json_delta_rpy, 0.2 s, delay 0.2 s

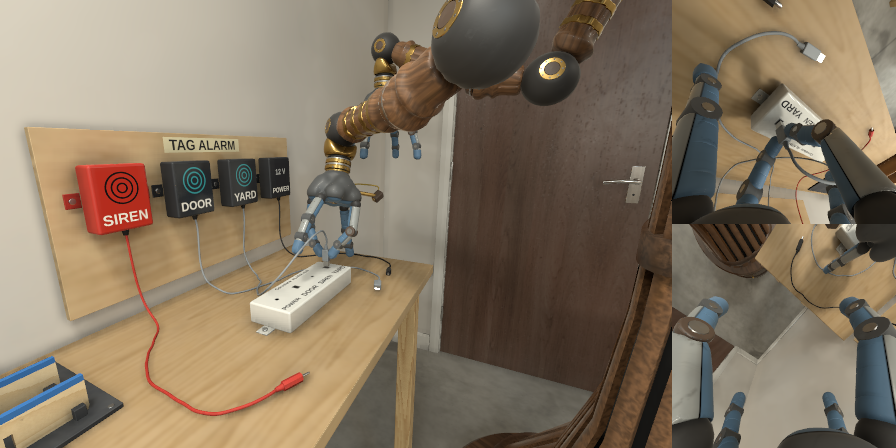R 585 43 291, 1 3 -100, 95 30 2, 195, tips 0 -110 179, 109 0 179, 0 109 179, -109 0 179. L 470 344 81, -13 30 -95, -93 -37 1, 10, tips 0 14 178, 124 0 174, 0 -15 178, -116 0 177. Base. Camera -78 767 302, 75 -62 -23, -64 -77 -1

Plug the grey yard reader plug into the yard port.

{"left": {"position": {"x": 0.0, "y": 0.1, "z": -1.3}, "grip": 0.00}}
